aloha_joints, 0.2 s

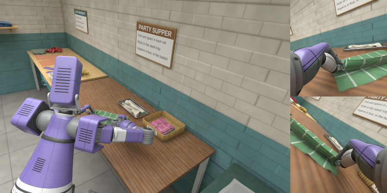R joints 95 56 -92 124 -8 -66 89, 560 -156 33, 52 -1 -85, 85 9 52, 0, tips 13 41 124, 22 51 126, 4 49 125, -13 47 121. L joints 62 51 -47 107 11 -23 73, 605 131 36, 45 -51 -73, -85 1 -53, 0, tips 14 -37 124, 21 -46 124, 3 -47 125, -12 -47 121. Torso joints 343. Base. Camera -585 -604 937, 86 20 -46, 26 -96 7
[1.078, 0.884, -0.817, 1.874, 0.189, -0.410, 1.274, 0.00, 0.014, -0.037, 0.124, 0.021, -0.046, 0.124, 0.003, -0.047, 0.125, -0.012, -0.047, 0.121, 1.659, 0.980, -1.604, 2.173, -0.138, -1.149, 1.559, 0.00, 0.013, 0.041, 0.124, 0.022, 0.051, 0.126, 0.004, 0.049, 0.125, -0.013, 0.047, 0.121, 0.343, 0.000, 0.000, 0.000]

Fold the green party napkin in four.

[1.152, 0.892, -0.871, 1.839, 0.276, -0.394, 1.258, 0.00, 0.016, -0.049, 0.121, 0.020, -0.041, 0.122, 0.004, -0.044, 0.123, -0.012, -0.047, 0.121, 1.707, 0.982, -1.580, 2.156, -0.037, -1.118, 1.512, 0.00, 0.018, 0.063, 0.115, 0.019, 0.035, 0.119, 0.005, 0.043, 0.122, -0.013, 0.047, 0.121, 0.343, 0.000, 0.000, 0.000]
